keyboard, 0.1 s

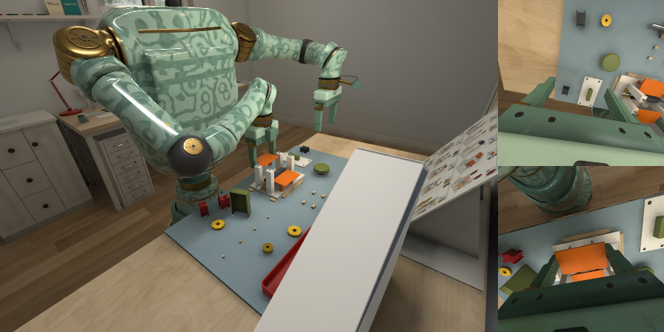R 22 359 684, 0 100 0, 67 0 74, 83. L 248 289 793, 0 100 0, -67 0 -74, 93. Base. Camera 450, -3 49 87, 100 7 0

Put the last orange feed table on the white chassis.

R> f5 x10
